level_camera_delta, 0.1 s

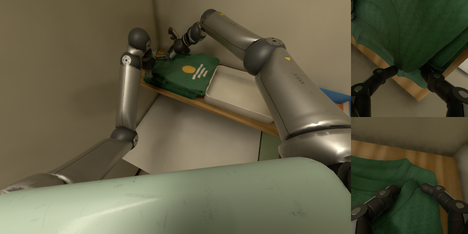R -43 436 710, -64 67 36, 29 -22 93, 32, tips 0 -25 145, 23 102 129, 0 24 147, -23 102 129. L -128 433 552, -1 89 46, -3 46 -89, 33, tips 0 26 145, 23 -103 129, 0 -25 147, -23 -103 129. Base. Head -6 59. Camera 1653, 0 86 52, 100 0 0

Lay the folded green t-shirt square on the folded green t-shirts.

R499501502500500500499t500500501i500500500m500500500r500500501 L500501501500500500501t500501500i500500500m500500500r500500500 B500500500
